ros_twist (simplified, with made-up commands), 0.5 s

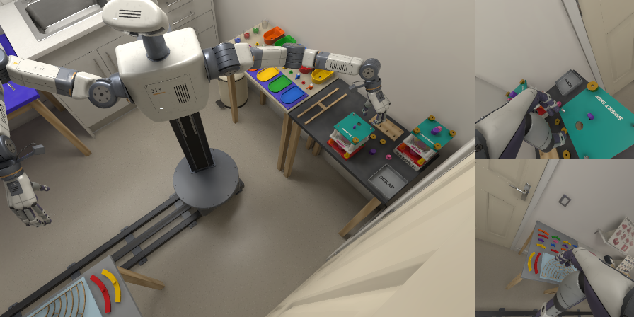R 390 -488 405, 0 0 -100, 100 0 0, 96, tips 15 -12 123, 21 106 124, 4 106 125, -13 107 122, -28 104 102. L 323 785 190, 0 -1 -100, -96 -29 0, 39, tips 15 -20 124, 24 -74 126, 6 -74 125, -10 -40 66, -22 -39 60. Base. Camera 891 60 1276, -46 9 -88, 30 95 -6

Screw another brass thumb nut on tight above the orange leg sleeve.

right_twist: {linear: {x: 0.000, y: 0.000, z: 0.000}, angular: {x: 0.00, y: 0.00, z: 0.00}}
right_gripper: {position: 0.096}
right_thumb: {thumb_x: 0.000, thumb_y: 0.000, thumb_z: 0.000}
right_index: {index_x: 0.000, index_y: 0.000, index_z: 0.000}
right_middle: {middle_x: 0.000, middle_y: 0.000, middle_z: 0.000}
right_ring: {ring_x: 0.000, ring_y: 0.000, ring_z: 0.000}
right_little: {little_x: 0.000, little_y: 0.000, little_z: 0.000}
left_twist: {linear: {x: -0.083, y: 0.113, z: -0.038}, angular: {x: 0.01, y: 0.00, z: 0.72}}
left_gripper: {position: 0.039}
left_thumb: {thumb_x: 0.000, thumb_y: 0.000, thumb_z: 0.000}
left_index: {index_x: 0.000, index_y: 0.000, index_z: 0.000}
left_middle: {middle_x: 0.000, middle_y: 0.000, middle_z: 0.000}
left_ring: {ring_x: 0.000, ring_y: 0.000, ring_z: 0.000}
left_little: {little_x: 0.000, little_y: 0.000, little_z: 0.000}
cmd_vel: {linear: {x: 0.000, y: 0.000}, angular: {z: 0.000}}
